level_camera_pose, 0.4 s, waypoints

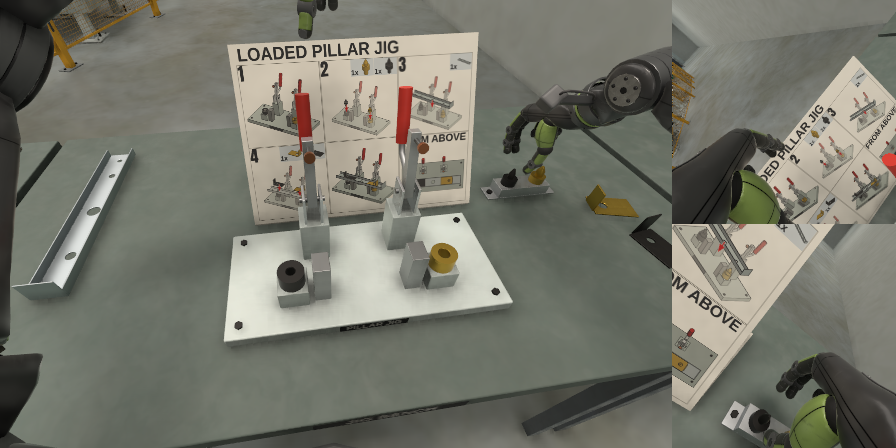R 346 359 503, -1 100 5, -14 -5 99, 44, tips 15 18 124, 23 76 126, 6 76 125, -10 40 66, -22 39 60. L -23 115 464, 0 100 0, -19 0 -98, 96, tips 15 12 123, 23 -106 124, 6 -106 125, -10 -40 66, -21 -39 60. Base. Head 11 47. Camera 448, 0 74 68, 100 0 0
R587590376499600505486495599044t500500500i500500500m500500500r500500500l500500500 L494529366500600500481500402096t500500500i500500500m500500500r500500500l500500500 B500500500 E500500

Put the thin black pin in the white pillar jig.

R587601375499600505486495599043t500499500
